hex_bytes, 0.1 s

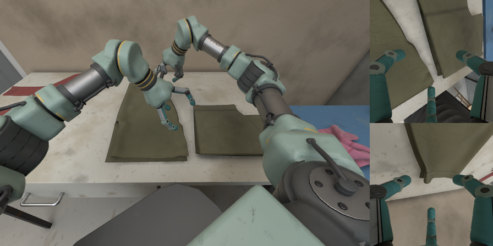R -92 355 675, -44 83 34, -84 -52 16, 88, tips 0 -50 147, 45 26 147, -47 27 147. L -24 360 410, 51 85 15, 81 -53 24, 103, tips 0 58 147, 53 -31 147, -51 -30 146. Base. Head -35 45. Camera 1261, 0 71 70, 100 0 0

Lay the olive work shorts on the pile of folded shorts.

8277ED7E080080080074E80080080082481B8008257EA8008477B07D68368397B461F8008008007D881F7FF82E81A7FF800800800800800
